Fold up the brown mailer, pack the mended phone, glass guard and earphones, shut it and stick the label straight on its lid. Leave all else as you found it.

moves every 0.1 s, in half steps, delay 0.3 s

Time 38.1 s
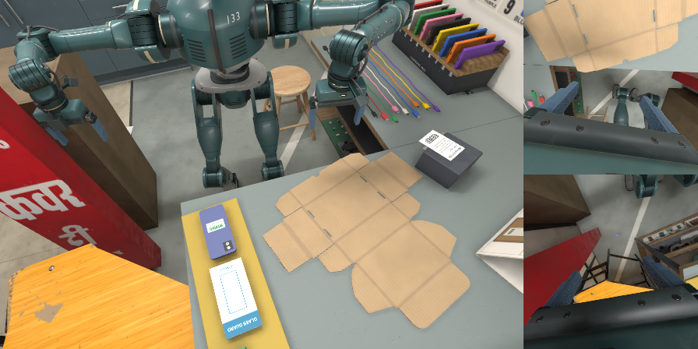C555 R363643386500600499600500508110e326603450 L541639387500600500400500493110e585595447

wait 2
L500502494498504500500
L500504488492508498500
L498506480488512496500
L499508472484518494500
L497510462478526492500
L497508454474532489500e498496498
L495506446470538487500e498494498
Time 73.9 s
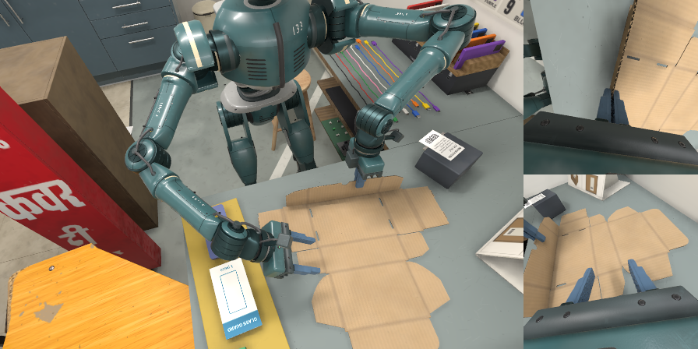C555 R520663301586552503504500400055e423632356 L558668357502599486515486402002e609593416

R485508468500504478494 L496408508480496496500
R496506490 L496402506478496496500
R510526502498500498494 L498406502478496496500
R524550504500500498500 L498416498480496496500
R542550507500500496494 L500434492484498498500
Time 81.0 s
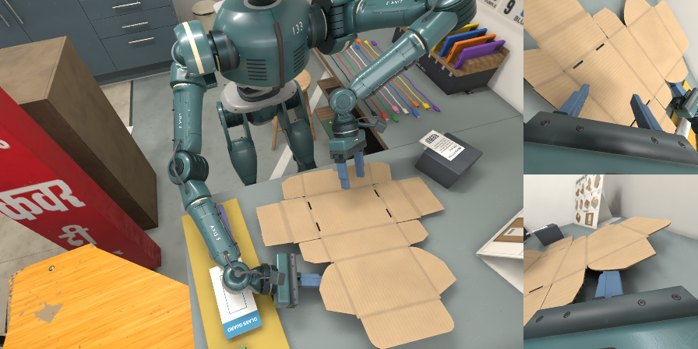C555 R531673293597523501501500400000e444645358 L554663353518578440429468437080e601580413

L494524480502530476507e490520482
L494526478500530476500e492526482
L492528478500532478505e494526484
L492540480502530480500e496538482
R502500500 L494554484502524482500e498556480
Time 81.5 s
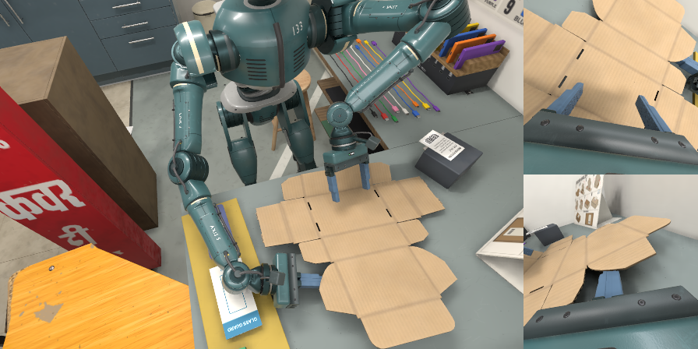C555 R531673293597523501501500400000e444645358 L552669347517576437409487460094e597583408

R512502498 L496556490500514488500e502558484
R522504496500498500500 L498546498e498542488
R530502493500496498500 L498532502e500526494
R532502493500496498500 L498526506e498514496
R526500497
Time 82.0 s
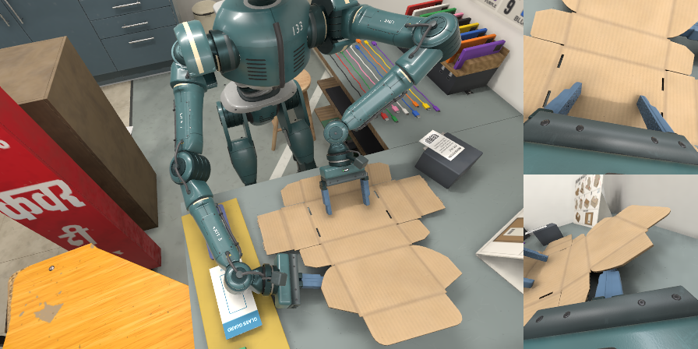C555 R533674293597523502502500400000e447644357 L551679343516573433403500476099e596594404

hold
hold
hold
R502468512500494488500
R494440524500490480500
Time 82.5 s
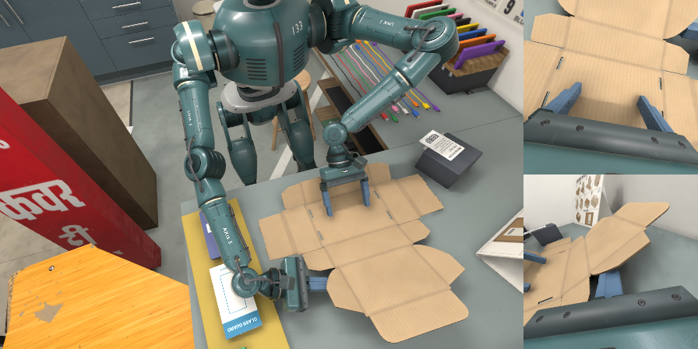C555 R536674291597523503503500400000e456640356 L551679343518572433403500475099e596595404

R493434534502482478500
R499440540502474484500
R511454544500468494500
R517468548498466506500
R513488546496470516500
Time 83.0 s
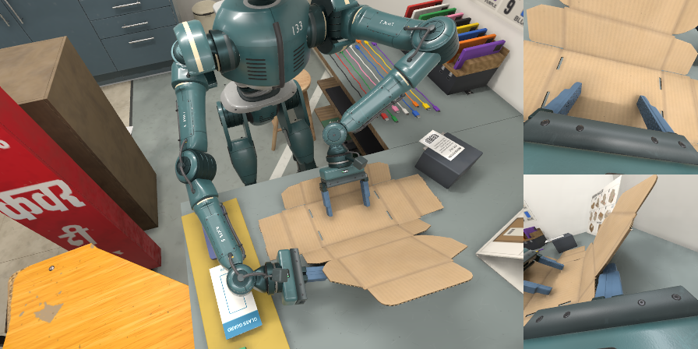C555 R535663298598510515515500401000e450642356 L551679343518572433403500475099e596595404

R505502542494474524500
R495514538491476528500
R491524534489478528500
R493534530487480528500
R493538528485480528500
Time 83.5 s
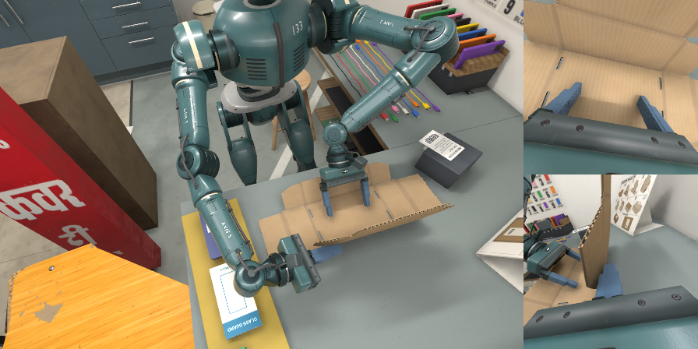C555 R537660309589526539540500408000e453635354 L551679343518572433403500475099e596595404

R495536532485486528500
R497530534483494528500
R495522534485506528500e434492495
R495516534487516528500
R495514534490522524500
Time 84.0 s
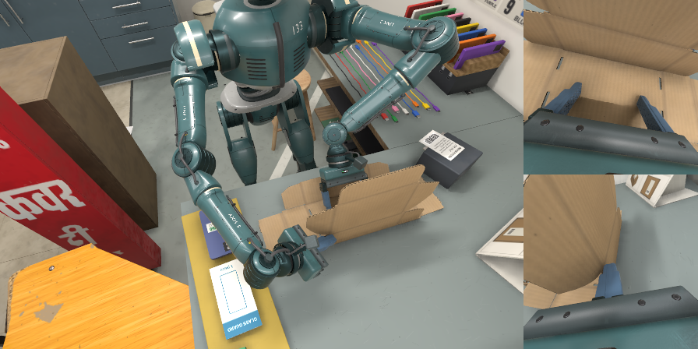C555 R535667318573552544552500415000e449633353 L551679343518572433403500475099e596595404

R495512532490522520500
R498506522496514512500
R500502504500504502500
R503500474508492488500
R503500446512486478500
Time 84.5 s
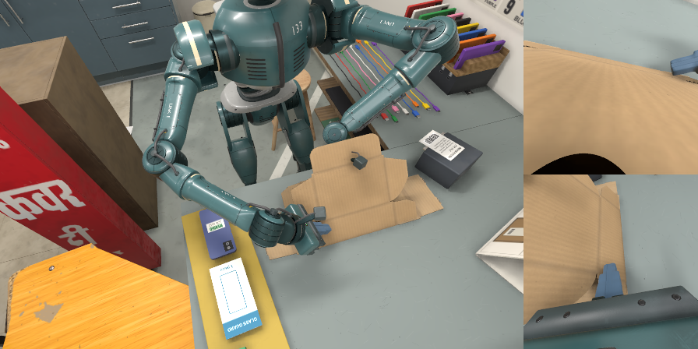C555 R533670325567570526538499407000e434629352 L551679343517572432403500476099e596595404

R496518422510496480500
R484536416506512486500
R463536435502520494500
R449528461498520500500
R460514481
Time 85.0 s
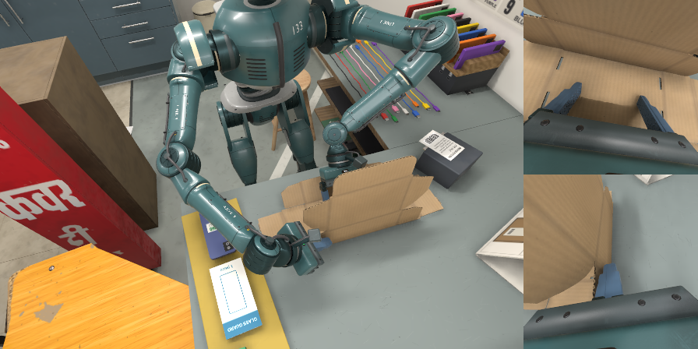C555 R532673312574559532540500408000e445633353 L551679343517572433403500476099e596595404

R486506492
R502502496500502500500
R502502498
hold
hold
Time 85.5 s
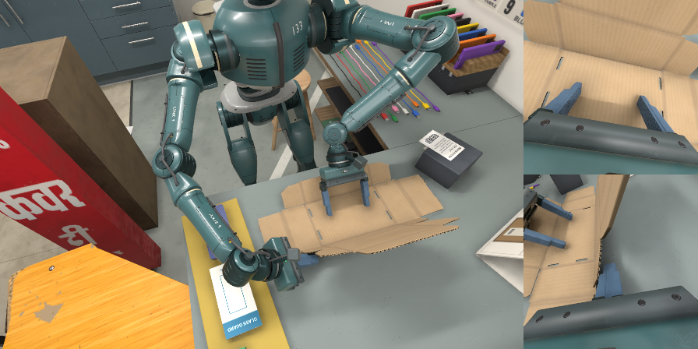C555 R525677307577559525531499405000e439635354 L551679343517572433403500476099e596595404

hold
hold
R500504496
R502506496
hold
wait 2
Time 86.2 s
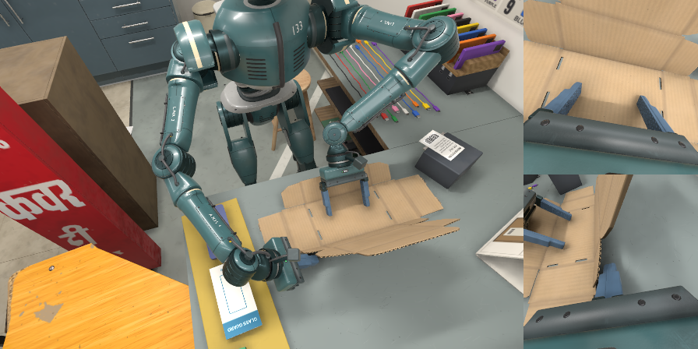C555 R525677307577559524531499405000e439635354 L551679343517572433403500476099e596595404

R492500520500508502500
R485496544500518504500
R487494560500522504500
R503490564500520504500
R527490559502520504500
R549490547502520504500
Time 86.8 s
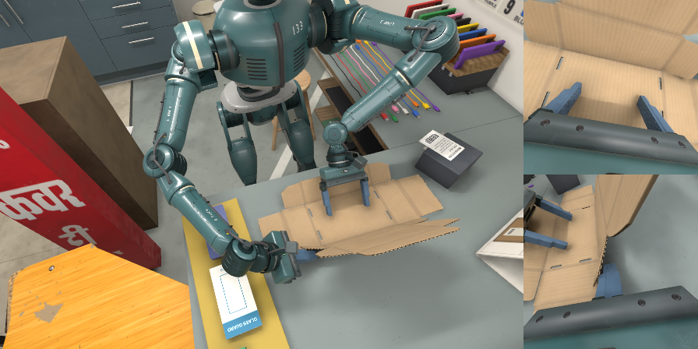C555 R523676313578560517522499403000e425635356 L551679343517572433403500476099e596595404

R557494529500518504500
R554500511500516504500
R538502501
R516502498500504502500
R476496496502508504500e478478500
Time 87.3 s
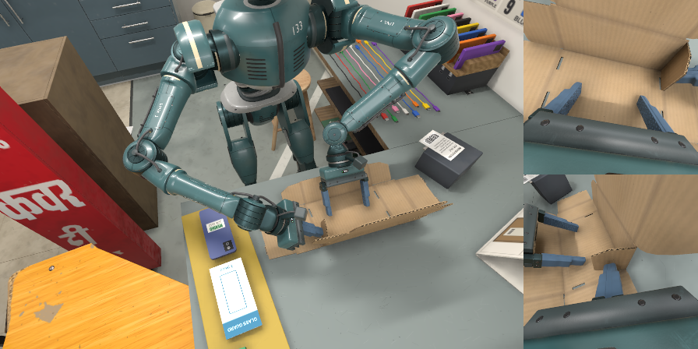C555 R532674325577563503504499400000e423632355 L551679343517572433403500476099e596595404

R438486497502516508500e444466509 L498526506508502502494
R420474512502520510500e426456517 L506512508512500504500
R427464543502516512500e426458523 L518494512518496504494
R451468571502512512500e444464519 L532484507526494507494e520470522
R478476590502510512500 L534480491532496509494e522480522
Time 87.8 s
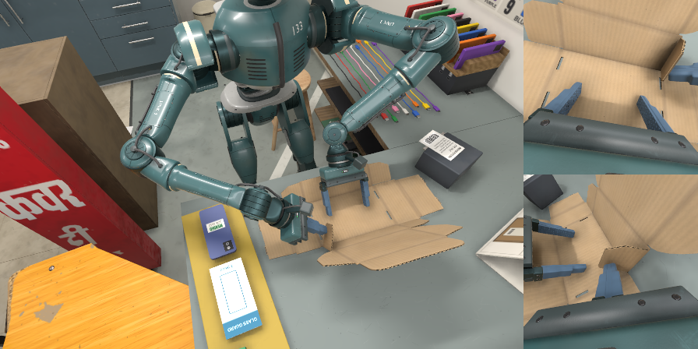C555 R527672325574567495493500400000e415625357 L551679343516573433403500477094e596594404

R504492596502508510500 L532490481536496511494e516492514
R526504597502506508500 L530498477538498511494
R536510597502504506500 L529510475538500511494
R540512597502504506500 L525520474536500511494
R542514595502506506500 L516532484526500509494
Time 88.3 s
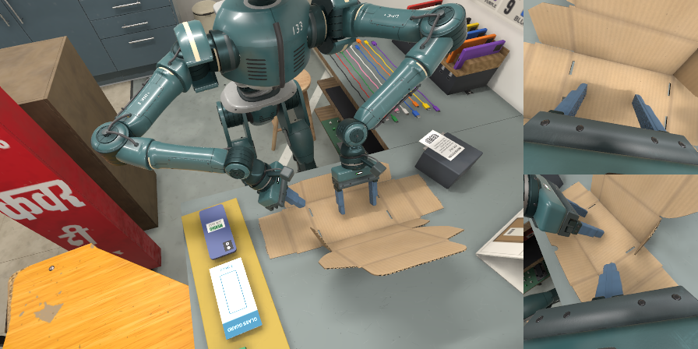C555 R520666346567574488483500401000e409620358 L558677341513589455404500473078e600590408

R544518591502506506500 L508538494512502504494
R545526563 L502530500504502502494
R546540525 L502530502502502500494
R534536501502500502500 L500530502
hold
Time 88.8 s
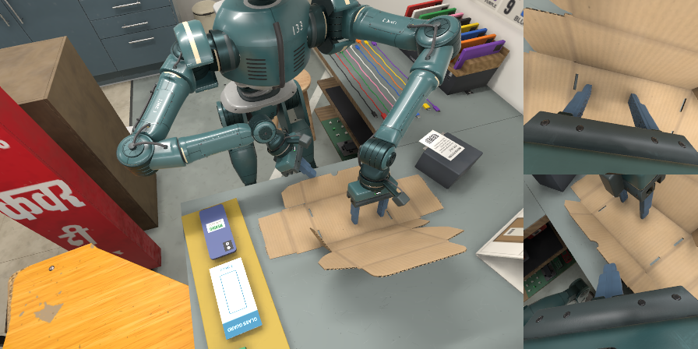C555 R531669371562577486479500402000e427628353 L563680337507597476404500473065e598596405

R502504496 L500530502
R500502496500500500500
hold
hold
R502502490
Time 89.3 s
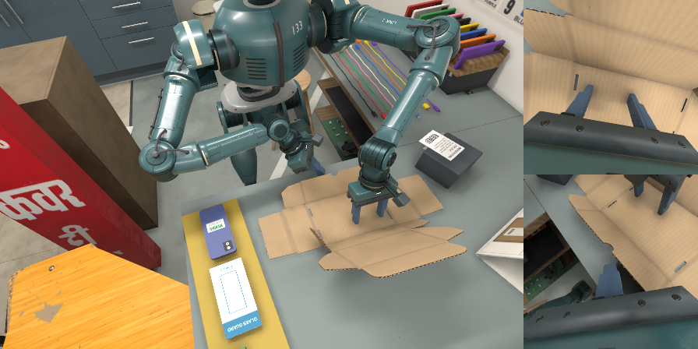C555 R536674372562578486478500402000e432631353 L563680337507597476404500473061e598596405

R506504480
R511496466
R515486452e502474492
R517480438
R517480430
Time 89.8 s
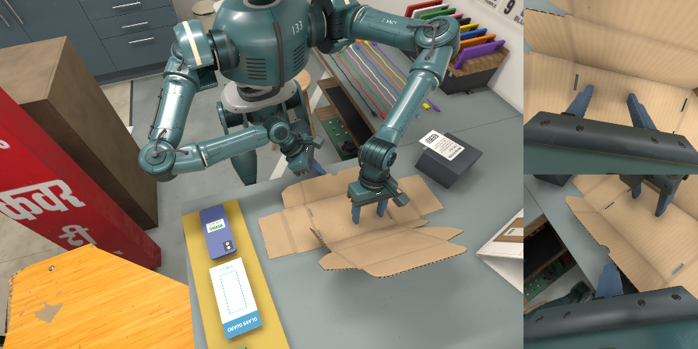C555 R537674369562578486479500402000e432630353 L563680337507597476404500473061e598596405

R519490426
R520506422
R517516432
R515522446
R509518464
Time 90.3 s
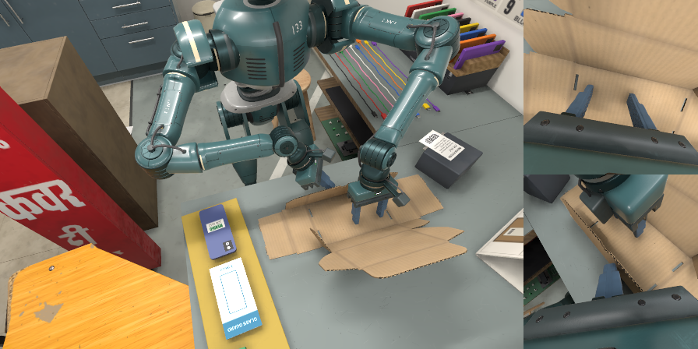C555 R542671353561578487479500402000e433625351 L563680337507597476404500473061e598596405

hold
R488500504
R467486533e468486501
R439494547
R417510542
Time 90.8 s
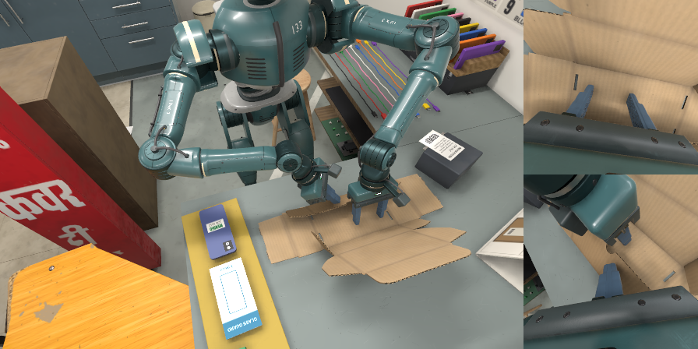C555 R543672348562577487479500402000e434626352 L563680336507597475404500473060e598596405

R406524522500496500500
R402528504500490500500
R412526490500486498500
R426520485502486498500
R454512487502490498500
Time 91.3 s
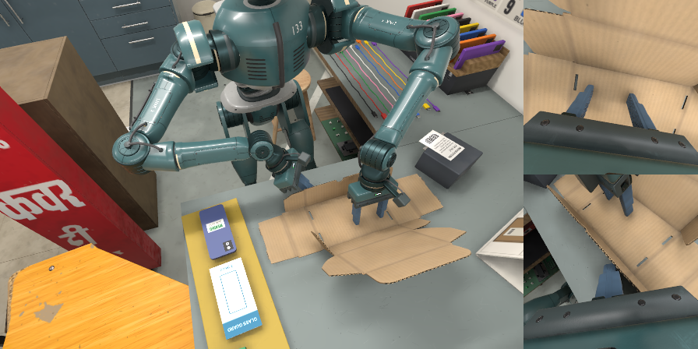C555 R522675356562577488482499402000e413625358 L563680336507597475404500473060e598596405

R482504494
hold
R502502498500500502500
hold
R502502496
